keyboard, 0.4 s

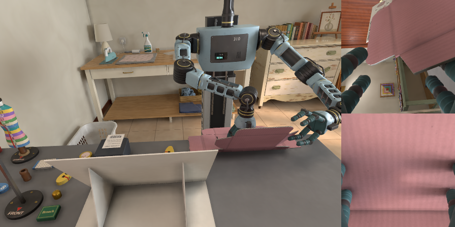R 292 557 739, 0 100 -2, 100 0 1, 112, tips 17 -66 132, 19 67 131, -19 67 130, -19 -66 131. L 420 412 589, -94 10 -33, 10 99 3, 68, tips 18 43 131, 19 -41 131, -19 -42 131, -19 42 131. Base. Camera 1332, -3 47 88, 100 6 0

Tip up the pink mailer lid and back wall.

R> a1 r4 w4 k13 x9 index 0 -1 0 ring 0 -1 0 L> a2 r15 w57 e10 j2 x4
